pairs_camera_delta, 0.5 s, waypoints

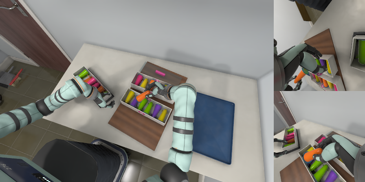R 50 10 621, -69 44 58, 1 -79 62, 17, tips 12 25 104, 18 55 105, 3 55 106. L -145 41 681, 43 -19 88, -39 -92 -1, 34, tips 11 -16 105, 17 -62 106, 4 -62 105. Base. Camera 760, -5 -42 -91

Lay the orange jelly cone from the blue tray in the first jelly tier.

R: position x=-53 y=-31 z=+6 rotation rx=-1.7 ry=-8.7 rz=+4.5 grip=-15 thumb thumb_x=+2 thumb_y=+11 thumb_z=-3 index index_x=+0 index_y=-7 index_z=-2 middle middle_x=+0 middle_y=-3 middle_z=-1 | L: position x=+44 y=+33 z=-23 rotation rx=+1.4 ry=+9.0 rz=+3.6 grip=+1 thumb thumb_x=+0 thumb_y=+0 thumb_z=+0 middle middle_x=+0 middle_y=+0 middle_z=+0 | base forward=+0 left=+0 turn_left=+0.0
